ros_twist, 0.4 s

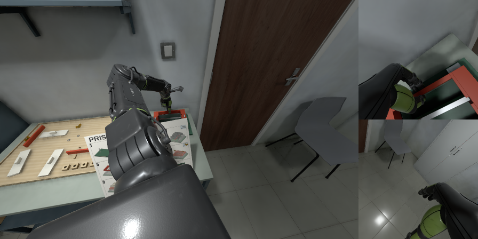R 330 -377 1211, 0 0 -100, 100 1 0, 96, tips 15 -12 123, 21 106 124, 4 106 125, -13 107 122, -28 104 102. L 266 728 876, -6 -32 -95, -24 -91 32, 7, tips 15 -36 124, 24 -58 127, 6 -59 126, -10 -43 56, -22 -41 51. Base. Head 66 43. Camera 55 78 1433, 30 67 -68, 91 -41 0

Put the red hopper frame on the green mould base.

right_twist: {linear: {x: 0.000, y: 0.000, z: 0.000}, angular: {x: 0.00, y: 0.00, z: 0.00}}
right_gripper: {position: 0.096}
right_thumb: {thumb_x: 0.000, thumb_y: 0.000, thumb_z: 0.000}
right_index: {index_x: 0.000, index_y: 0.000, index_z: 0.000}
right_middle: {middle_x: 0.000, middle_y: 0.000, middle_z: 0.000}
right_ring: {ring_x: 0.000, ring_y: 0.000, ring_z: 0.000}
right_little: {little_x: 0.000, little_y: 0.000, little_z: 0.000}
left_twist: {linear: {x: -0.001, y: -0.001, z: -0.006}, angular: {x: 0.03, y: -0.01, z: 0.00}}
left_gripper: {position: 0.011}
left_thumb: {thumb_x: -0.007, thumb_y: 0.057, thumb_z: 0.022}
left_index: {index_x: 0.007, index_y: -0.039, index_z: 0.011}
left_middle: {middle_x: 0.000, middle_y: -0.036, middle_z: 0.014}
left_ring: {ring_x: 0.000, ring_y: 0.000, ring_z: 0.000}
left_little: {little_x: 0.000, little_y: 0.000, little_z: 0.000}
cmd_vel: {linear: {x: 0.000, y: 0.000}, angular: {z: 0.000}}
head: {pan: 0.00, tilt: 0.00}
